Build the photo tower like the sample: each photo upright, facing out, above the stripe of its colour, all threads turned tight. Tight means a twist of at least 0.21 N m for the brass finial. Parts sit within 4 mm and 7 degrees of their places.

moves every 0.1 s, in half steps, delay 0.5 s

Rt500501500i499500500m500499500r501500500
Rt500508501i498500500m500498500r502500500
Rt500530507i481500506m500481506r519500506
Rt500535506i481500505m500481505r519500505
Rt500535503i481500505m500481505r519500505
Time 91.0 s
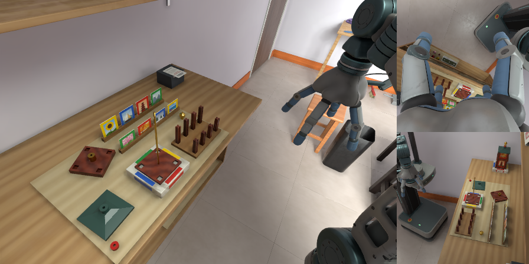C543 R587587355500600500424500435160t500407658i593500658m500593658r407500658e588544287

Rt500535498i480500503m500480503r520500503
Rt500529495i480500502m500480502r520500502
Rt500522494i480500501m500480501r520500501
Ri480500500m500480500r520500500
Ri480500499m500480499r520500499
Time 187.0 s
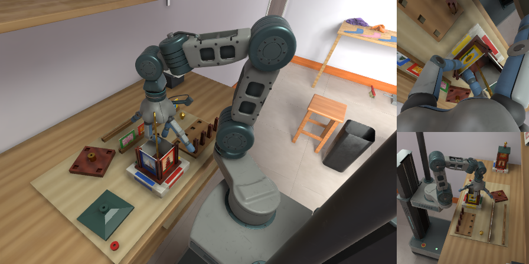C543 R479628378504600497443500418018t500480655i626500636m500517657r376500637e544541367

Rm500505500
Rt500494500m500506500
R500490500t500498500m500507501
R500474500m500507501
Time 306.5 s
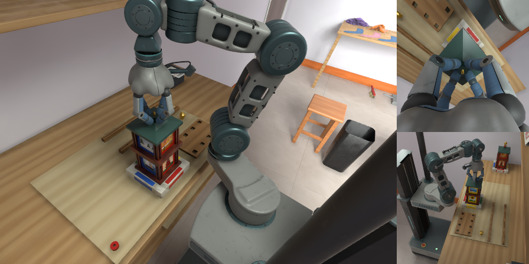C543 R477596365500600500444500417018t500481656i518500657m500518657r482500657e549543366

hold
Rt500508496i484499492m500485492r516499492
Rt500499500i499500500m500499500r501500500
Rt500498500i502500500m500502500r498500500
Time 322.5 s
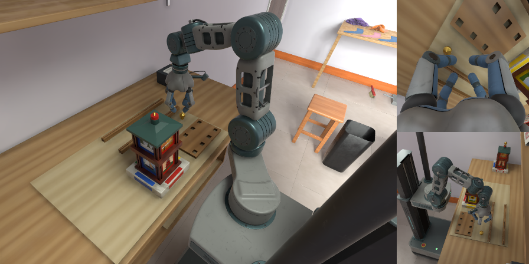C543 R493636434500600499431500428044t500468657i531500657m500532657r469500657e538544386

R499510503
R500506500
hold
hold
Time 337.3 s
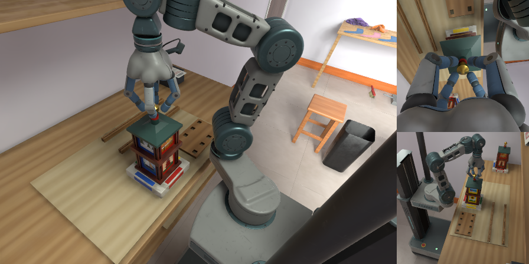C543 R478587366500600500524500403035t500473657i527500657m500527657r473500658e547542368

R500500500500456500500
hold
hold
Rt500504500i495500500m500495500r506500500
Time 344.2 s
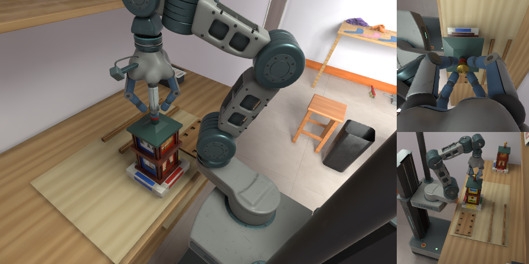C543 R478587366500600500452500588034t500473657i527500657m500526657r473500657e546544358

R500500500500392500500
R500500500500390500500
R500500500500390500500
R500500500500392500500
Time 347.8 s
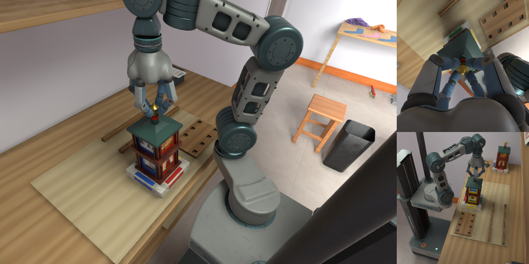C543 R477588366500600500579500439022t500480657i521500657m500521657r480500657e547541369

R500498500500608500500
R500498500500608500500
R500498500500610500500
R500498500500610500500
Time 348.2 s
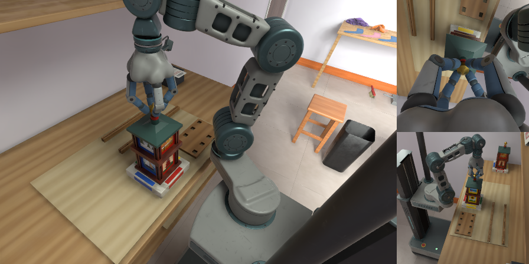C543 R478588366500600500522500402022t500480657i520500657m500521657r480500657e547542367

R500498500500610500500
R500498500499608498500
R500498500499608498500
R500498500500610500500
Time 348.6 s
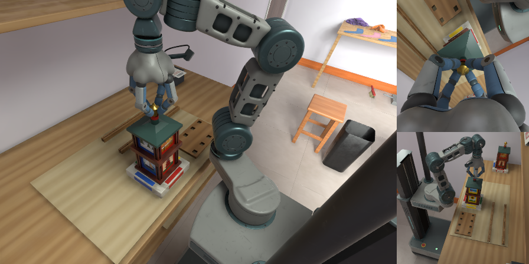C543 R478588366499600500438500421021t500480656i520500657m500521657r480500657e547542367

R500498500500610500500
R500498500500610500500
R500498500500610500500e497502488
R500498500500608500500
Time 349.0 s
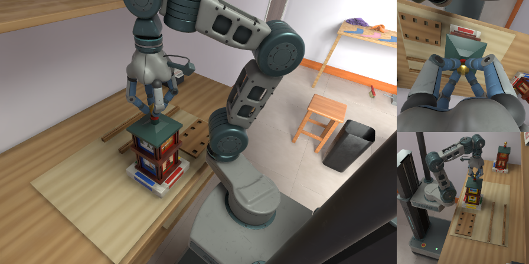C543 R478588366500600500401500489021t500480656i520500657m500521657r480500657e547543365

R500498500500608500500
R500498500500610500500
R500498500500610500500
R501498502500608500500
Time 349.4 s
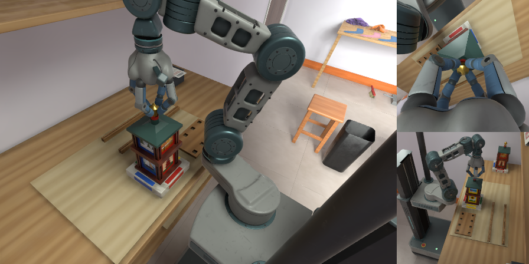C543 R478588366500600500417500555021t500480656i520500657m500521657r480500657e547544361

R501498502500608500500
R500498500500610500500e494504474
R501498502500610500500
R501498502500608500500
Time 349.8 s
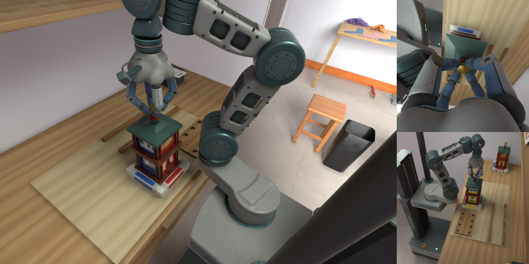C543 R478588366500600500481500598021t500480656i520500657m500521657r480500657e546545357

R500498500500608500500
R500498500500608500500
R500498500500602500500e489504468
R500498500502566499500
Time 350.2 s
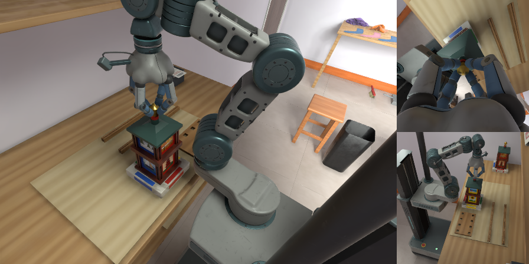C543 R478588366500600500557500582021t500480656i520500657m500520657r480500657e544545351

hold
Rt500515492i476500486m500476486r526500485
Rt500512495i481500490m500481490r521500489
hold
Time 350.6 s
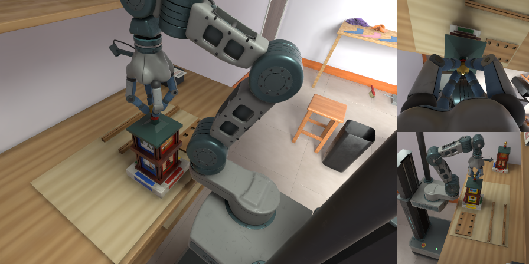C543 R477588366500600499598500519021t500480656i520500657m500521657r480500657e542546343

hold
hold
R501498502
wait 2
Rt500506497i490500495m500490495r511500495
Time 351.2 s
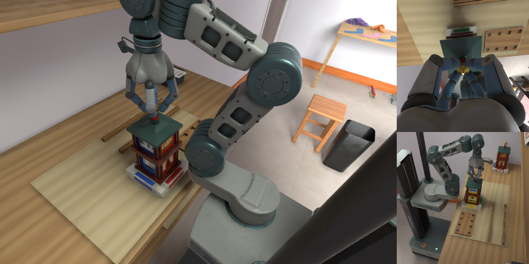C543 R478588366500600500600500509022t500480657i521500657m500521657r480500657e541546342

R501498502500498500500t500500499i501500500m500500499r500500499
Rt500498500i502500500m500502500r498500500
R500498500500490500500t500496500i504500500m500504500r496500500
R500498500500456500500t500496500r497500500
R500500500500420500500i503500500
R503500501500398500500r498500500e515496539
R503500501500392500500t500499500m500501500r498500500
R500500500498392501500
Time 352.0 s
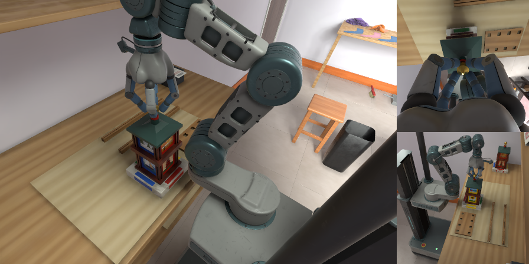C543 R477588366500600500599500512027t500477657i523500657m500523657r477500658e541546342

R497500499498392501500i501500501m500501501
R500500500500392500500
R501500502500392500500
R500500500500390500500
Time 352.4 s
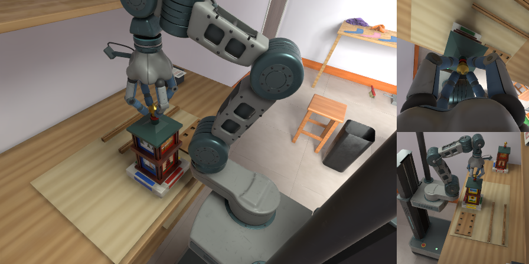C543 R478587366500600500563499578033t500474657i526500657m500526657r474500658e544546349

R500500500500390500500t500499501
R500500500500392500500
R500500500500392500500
R500500500499392498500
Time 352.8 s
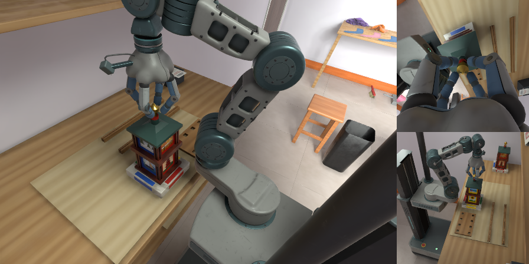C543 R478588366500600500499500600034t500474657i527500658m500527658r473500658e545545355

R500498500499392498500
R500500500500392500500
R500500500498390501500
R500500500498390501500
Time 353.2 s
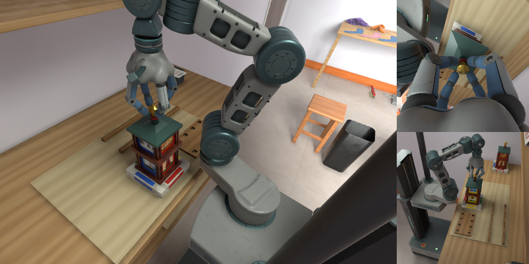C543 R478588366500600501421500562035t500473658i527500658m500527658r473500658e546544360

R500500500500392500500
R500500500500392500500
R500500500500390500500
R500500500500390500500
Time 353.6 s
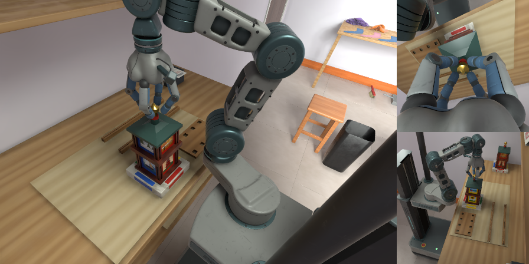C543 R478588366500600500400500497035t500473658i527500658m500527658r473500658e547543364

R500500500500392500500
R500500500500392500500
R500500500501390502500
R500498500501390502500
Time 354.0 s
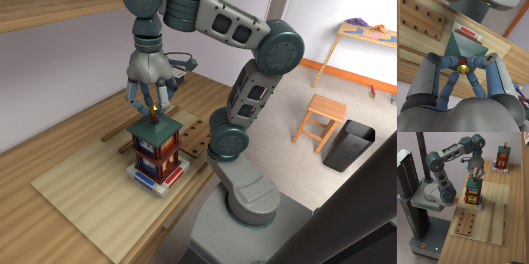C543 R478588366500600500432500427035t500473658i527500658m500527658r473500658e547542366

R500498500500392500500
R500500500500392500500
R500502500500392500500
R501500502500392500500
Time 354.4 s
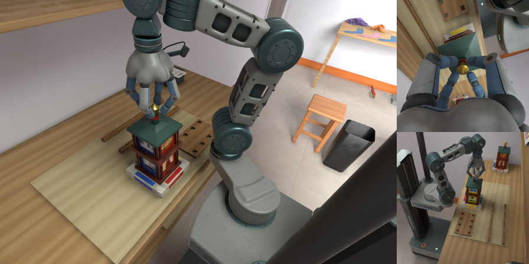C543 R478588366500600500514500401035t500473658i527500658m500527658r473500658e547542368

R500498500500398500500
R500500500500434500500
hold
R500500500500496500500
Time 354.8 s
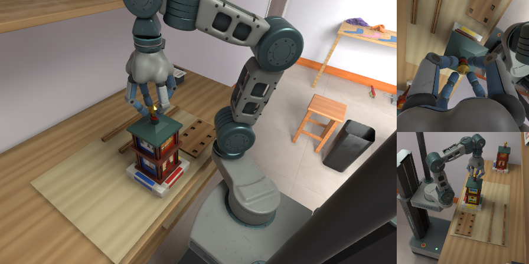C543 R478588366500600500580500440035t500473658i527500658m500527658r473500658e547541368

R500500500
hold
Rt500506500i494500500m500494500r505500500
R500500500500502500500
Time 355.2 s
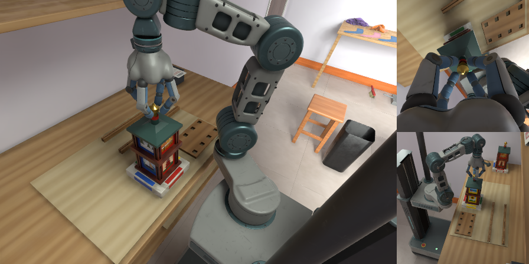C543 R478587366500600500597500476035t500473658i527500658m500527658r473500658e547541369

Rt500506500i494500500m500494500r505500500
R500500500500502500500t500506500i494500500m500494500r505500500
R500500500500504500500t500505498i494500497m500494497r505500498
Rt500512494i483500491m500483491r516500492
R500500500500524500500t500518489i473500483m500472483r527500484
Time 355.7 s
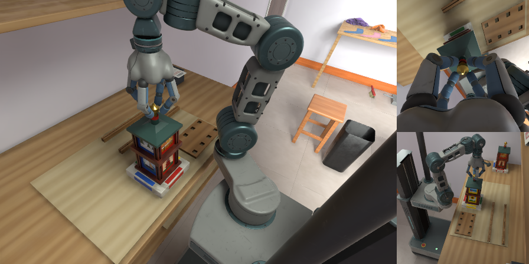C543 R478588366500600500597500475027t500477658i523500658m500523658r476500658e547541369

R500500500500562500500t500520488i470500481m500470481r529500482
R500498500500592500500i471500482
R500498500500606500500r528500483
R500498500501608502500t500519490m500471482
